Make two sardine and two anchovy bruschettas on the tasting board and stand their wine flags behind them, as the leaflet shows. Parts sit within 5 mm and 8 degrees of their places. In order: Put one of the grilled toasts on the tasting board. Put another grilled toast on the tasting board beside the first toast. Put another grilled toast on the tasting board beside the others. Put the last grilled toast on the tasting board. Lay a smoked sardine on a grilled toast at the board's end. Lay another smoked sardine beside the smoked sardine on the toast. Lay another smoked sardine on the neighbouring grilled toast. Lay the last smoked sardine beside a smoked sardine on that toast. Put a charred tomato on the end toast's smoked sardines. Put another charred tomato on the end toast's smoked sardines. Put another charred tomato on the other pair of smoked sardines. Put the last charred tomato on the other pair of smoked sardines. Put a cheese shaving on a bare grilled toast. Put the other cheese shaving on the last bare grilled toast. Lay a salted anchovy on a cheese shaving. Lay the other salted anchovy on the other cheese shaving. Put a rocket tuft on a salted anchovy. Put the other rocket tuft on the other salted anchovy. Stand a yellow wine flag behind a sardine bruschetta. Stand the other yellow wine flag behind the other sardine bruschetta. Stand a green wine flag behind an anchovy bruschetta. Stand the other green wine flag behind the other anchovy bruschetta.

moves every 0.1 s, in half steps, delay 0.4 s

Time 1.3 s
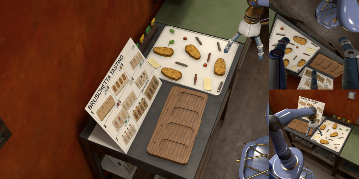C551 R591757512500600501468501405142t500418647i571541647m429541647e653671465

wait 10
B503498498
B511492494
B521484489
B530477483
B536473480
B539470478
B539471478
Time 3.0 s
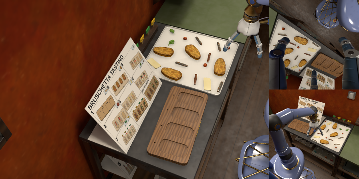C551 R589757518500600501466501406142t500418647i571541647m429541647e650671470

B535473480
B528479485
B518486490
hold
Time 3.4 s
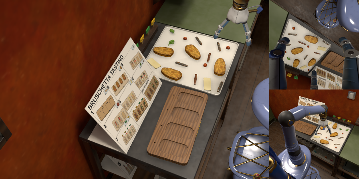C551 R582757540501600500460501408142t500418647i571541647m429541647e641671487

hold
hold
hold
hold
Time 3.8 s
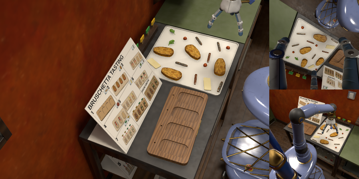C551 R579758551501600500457501410142t500418647i571541647m429541647e636671497

hold
hold
R494498504503502499500
R483498510505508498500
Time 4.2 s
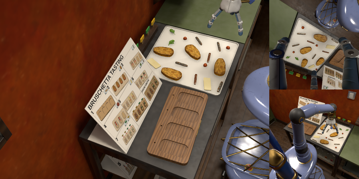C551 R580757551501600500457501409142t500418647i571541647m429541647e636671497

R466498518510516498500
R448504526512522497500e442506499
R433514530514528497500e426512510
R425530533510532498500e420518525
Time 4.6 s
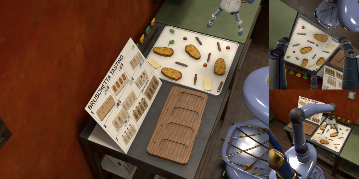C551 R577757552502600503454503411142t500418647i571541647m429541647e634671497

R419546533506534500500e418526539
R419560533501534503500e425532555
R424566531495534507500e437536567
R435564525491532511500e455536570
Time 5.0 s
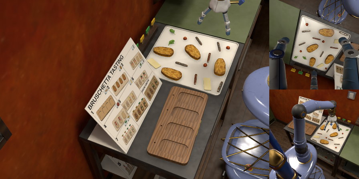C551 R565760558505599510439511421142t500418647i571541647m429541647e619673498

R447556519489530511500e471532564
R460540513491524511500e484526552
R475524509494514508500e495516533
R490510504
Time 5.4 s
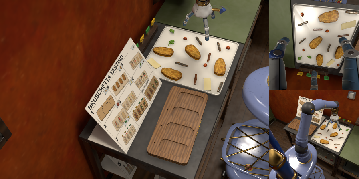C551 R550774564505600506422507438142t500418647i571541647m429541647e605681512

R498502499499502502500
hold
hold
R501508503t500502500i499499500m501499500
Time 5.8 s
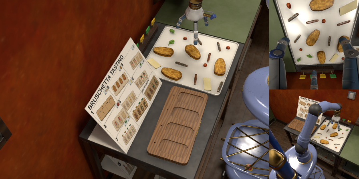C551 R544780566501600500415501448142t500418647i571541647m429541647e602685519

R501518503t500507500i494497500m506497500
R501524503t500512500i490494500m510494500
R499524502t500511500i490495500m510495500
R499522502t500508500i491495500m509495500
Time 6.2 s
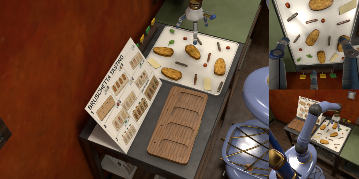C551 R544780566500600500414500448142t500419647i570541647m430541647e602685519

R499522502t500506500i491495500m509495500
R501522503t500505500i491494500m509494500
R501524503t500505500i491495500m509495500
R501524503t500506500i491495500m509495500
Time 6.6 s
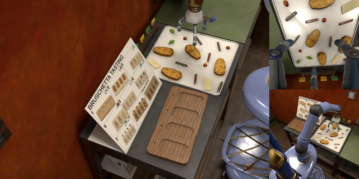C551 R544785566500600500414500448120t500432647i559534647m441534647e601686521

R501522503t500508500i492496500m508496500
R498522504t500508500i496498500m504498500
R499522502t500508500i497498500m503498500
R499522502501500503500t500500499i495497499m505497499
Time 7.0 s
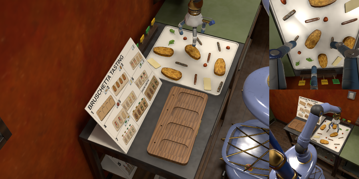C551 R544790567500600500414500448098t500439647i548528647m452528647e599688522

R501522503t500510499i481489496m519489496
R501524503t500501500i501500500m499500500
R499522502t500502500i505503501m495503501
R499514502t500499500
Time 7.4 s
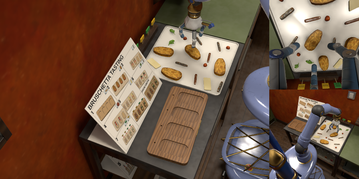C551 R543795567500600500414500448084t500448647i542525647m458525647e598689524

Ri504502500m496502500
hold
hold
hold
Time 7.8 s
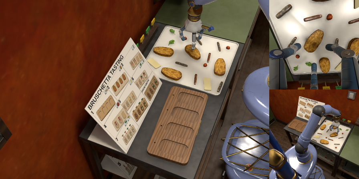C551 R543800568499600500414500448080t500451647i541524647m459524647e596691525

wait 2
R501524498500498500500
R502548496
R500568496500496500500
R499574497500496500500
R501560498
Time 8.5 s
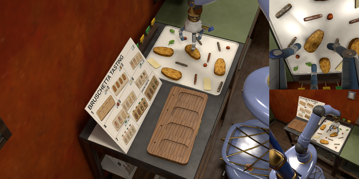C551 R544801568499600501415500448082t500451646i542524647m458524647e596692525

R502538501
R503516499
hold
hold
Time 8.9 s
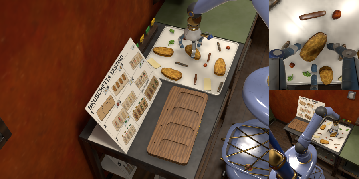C551 R543816567500600500416500446082t500451646i542524647m458524647e591698529

Rt500506499i495497499m505497499
Rt500511494i490494493m510495493
Rt500507497i497498500m502499500
Rt500506500i492495500m507496500
Rt500508501i490493500m510493500
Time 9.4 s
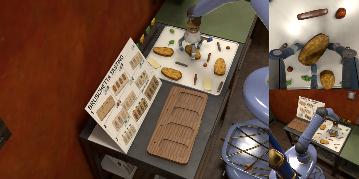C551 R544817567499600500416500446082t500451646i542524646m458524646e591698530

Rt500509500i489492498m512492498
R499500502t500510499m509493498
R499494502m505494498
R500486500t500510498i496493498m503493498
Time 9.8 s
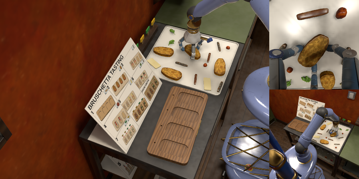C551 R544817567499600500416500446068t500458644i536522645m464521645e591698530

R500476500
R500472500i497492499m502493499
R500474500
R500480500
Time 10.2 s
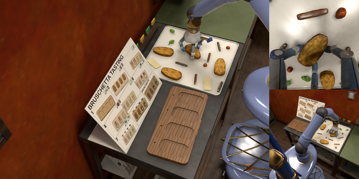C551 R544816567499600500416500446063t500457645i531521644m469520644e591698530

hold
Ri498492499m502492499
hold
hold
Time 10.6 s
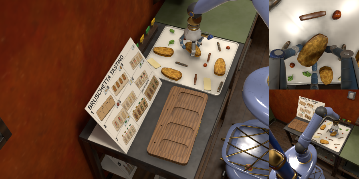C551 R544811567499600501416500446063t500456645i532520644m469520644e593695528

R498482490500502500500m501492499
R496464474500506500500
R488460441500520500500i499492499m500492499
R480468409500534500500
